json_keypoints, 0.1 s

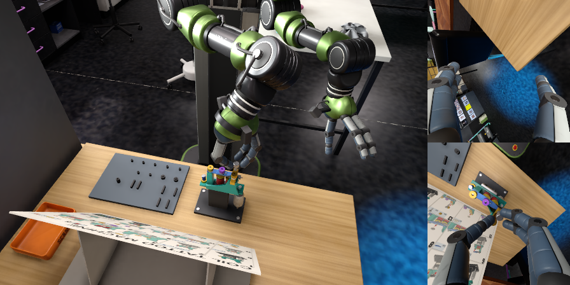R 546 136 1056, -3 5 -100, -60 80 6, 10, tips 0 -15 145, 12 11 145, -12 13 146. L 413 404 1008, 61 33 -72, -63 -34 -69, 126, tips 0 75 145, 12 -74 147, -12 -74 147. Base. Camera 952 165 1533, -68 -13 -72, -20 98 1
{"right": {"points": [550.5, 129.8, 1175.9, 555.5, 123.9, 1055.2, 537.5, 147.8, 1057.0], "thumb": [0.0, -15.2, 144.9], "index": [11.5, 10.6, 145.3], "middle": [-11.5, 13.3, 145.7]}, "left": {"points": [340.1, 364.1, 1094.5, 367.0, 379.0, 957.5, 459.4, 429.1, 1058.9], "thumb": [0.0, 75.2, 145.4], "index": [11.5, -74.0, 146.6], "middle": [-11.5, -74.0, 146.5]}, "base": [0.0, 0.0, 0.000]}

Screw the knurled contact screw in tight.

{"right": {"points": [553.2, 133.8, 1176.5, 562.8, 131.4, 1055.9, 532.0, 139.7, 1057.5], "thumb": [0.0, -15.4, 144.9], "index": [11.5, 14.0, 145.8], "middle": [-11.5, 13.8, 146.7]}, "left": {"points": [339.9, 364.0, 1094.6, 366.8, 379.1, 957.5, 459.2, 429.1, 1059.1], "index": [11.5, -74.1, 146.5], "middle": [-11.5, -74.1, 146.5]}, "base": [0.0, -0.1, 0.000]}
